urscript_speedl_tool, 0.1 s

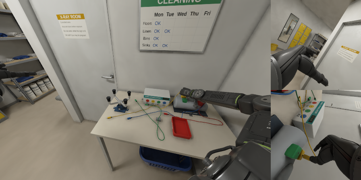R 413 446 622, 46 55 70, -83 0 55, 10, tips 13 24 105, 13 55 105, 5 36 62, -9 33 55, -18 32 50. L -401 111 293, 2 18 98, 97 23 -6, 81, tips 13 10 103, 18 -89 104, 3 -89 105, -11 -90 102, -24 -88 86. Base. Head -28 33. Camera 605, 0 55 84, 100 0 0

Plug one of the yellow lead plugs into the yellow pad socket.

speedl(in_tool([0.000, 0.000, 0.000, 0.00, 0.00, 0.00]), a=5) # right
rq_move(226) # right
set_thumb([0.000, 0.000, 0.000]) # right
set_index([0.000, 0.000, 0.000]) # right
set_middle([0.000, 0.000, 0.000]) # right
set_ring([0.000, 0.000, 0.000]) # right
set_little([0.000, 0.000, 0.000]) # right
speedl(in_tool([0.000, 0.000, 0.000, 0.00, 0.00, 0.00]), a=5) # left
rq_move(0) # left
set_thumb([0.000, 0.000, 0.000]) # left
set_index([0.000, 0.000, 0.000]) # left
set_middle([0.000, 0.000, 0.000]) # left
set_ring([0.000, 0.000, 0.000]) # left
set_little([0.000, 0.000, 0.000]) # left
set_base([0.000, 0.000, 0.00])
set_head([0.00, 0.00])
